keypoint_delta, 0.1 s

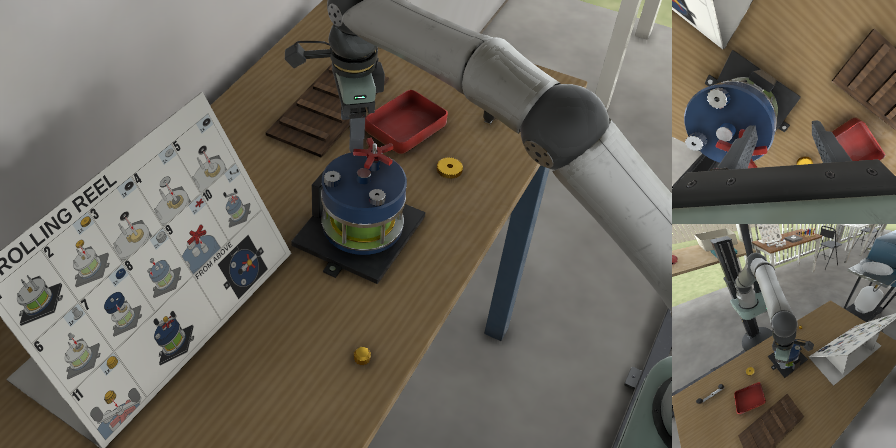R 30 896 1033, 0 100 0, -16 0 99, 68. Camera 1056, 0 74 68, 100 -1 0

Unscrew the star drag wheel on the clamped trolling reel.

R499500479500500494502500504
